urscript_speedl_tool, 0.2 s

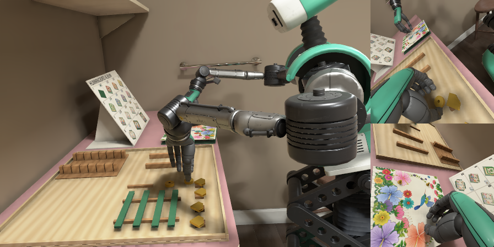R 0 339 1285, 1 100 0, -74 1 -67, 10, tips 15 34 124, 21 59 125, 4 59 125, -13 60 122, -28 62 109. L -15 347 784, -1 100 1, -4 1 -100, 38, tips 15 -20 125, 21 -73 126, 4 -74 125, -12 -74 122, -28 -76 109. Base. Camera 385, -2 26 97, 100 7 0

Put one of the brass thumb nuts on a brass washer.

speedl(in_tool([0.000, 0.000, 0.000, 0.00, 0.00, 0.00]), a=5) # right
rq_move(228) # right
set_thumb([0.000, 0.000, 0.000]) # right
set_index([0.000, 0.000, 0.000]) # right
set_middle([0.000, 0.000, 0.000]) # right
set_ring([0.000, 0.000, 0.000]) # right
set_little([0.000, 0.000, 0.000]) # right
speedl(in_tool([0.012, 0.018, 0.052, 0.00, 0.00, 0.00]), a=5) # left
rq_move(154) # left
set_thumb([0.000, 0.000, 0.000]) # left
set_index([0.000, 0.000, 0.000]) # left
set_middle([0.000, 0.000, 0.000]) # left
set_ring([0.000, 0.000, 0.000]) # left
set_little([0.000, 0.000, 0.000]) # left
set_base([0.000, 0.000, 0.00])
